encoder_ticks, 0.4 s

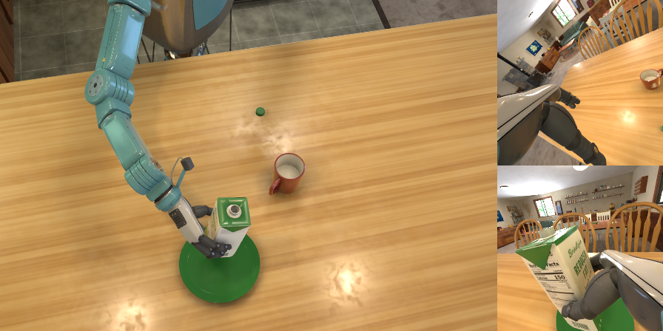R joints 46 63 -7 56 79 -49 33, 596 -640 138, 60 47 -65, 63 -77 2, 61, tips 15 9 125, 21 84 125, 4 85 126. L joints 122 -10 -58 66 63 -115 66, 467 -77 396, 0 0 -100, -100 0 0, 96, tips 15 12 123, 21 -106 124, 4 -106 125. Torso joints 305. Camera 818 -988 1246, -21 42 -88, 85 53 5
2566,2768,1965,2680,2942,1493,2418,61,15,9,125,21,84,125,4,85,126,3436,1935,1394,2801,2762,739,2804,96,15,12,123,21,-106,124,4,-106,125,305

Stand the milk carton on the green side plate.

2464,2734,2057,2660,2994,1618,2449,46,19,52,114,21,54,119,5,67,122,3436,1936,1394,2803,2763,739,2805,96,15,12,123,21,-106,124,4,-106,125,306
